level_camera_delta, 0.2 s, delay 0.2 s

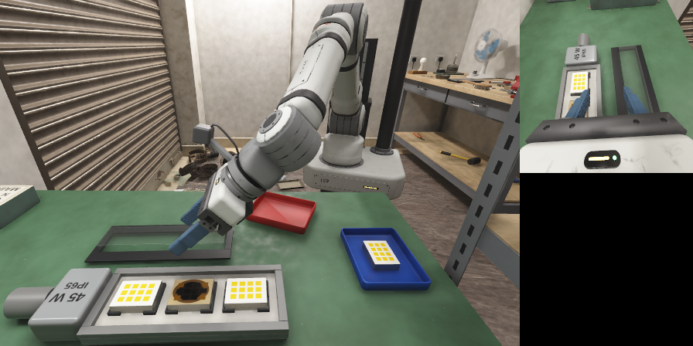R -125 271 339, -73 68 -2, -2 0 100, 63. Base. Camera 362, 0 44 90, 100 1 0

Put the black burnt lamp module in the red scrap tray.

R554498438500500498500 B500500500
